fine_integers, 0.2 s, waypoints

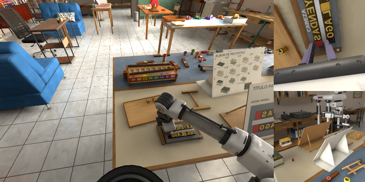R 529 -209 41, 1 -22 -98, -100 0 -1, 29. Base. Head -8 43. Camera 252 -12 597, 72 -10 -69, -14 -99 0
52882,-20859,4061,21127,-21090,2483,2941,0,0,0,-1406,7554

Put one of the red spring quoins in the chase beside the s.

52873,-20835,4109,21130,-21086,2489,2242,-2,9,0,-1356,7554
